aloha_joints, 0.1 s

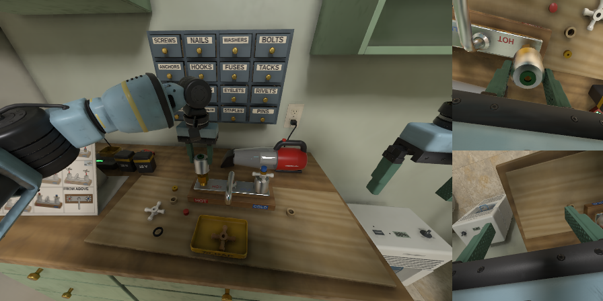R joints 140 58 -88 109 -68 108 -126, 425 -302 244, -1 0 -100, 0 100 0, 110. L joints 127 24 -91 76 100 -98 52, 573 141 167, 1 1 -100, 1 100 1, 49. Torso joints 433. Base. Head 7 32. Camera 188 11 454, 84 11 -54, 12 -99 0
[2.219, 0.427, -1.586, 1.330, 1.751, -1.702, 0.900, 0.45, 2.444, 1.019, -1.536, 1.900, -1.186, 1.890, -2.196, 1.00, 0.433, 0.000, 0.000, 0.000, 0.125, 0.567]

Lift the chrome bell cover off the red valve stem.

[2.281, 0.398, -1.544, 1.256, 1.782, -1.791, 0.872, 0.37, 2.444, 1.019, -1.536, 1.900, -1.186, 1.890, -2.196, 1.00, 0.433, 0.000, 0.000, 0.000, 0.126, 0.566]
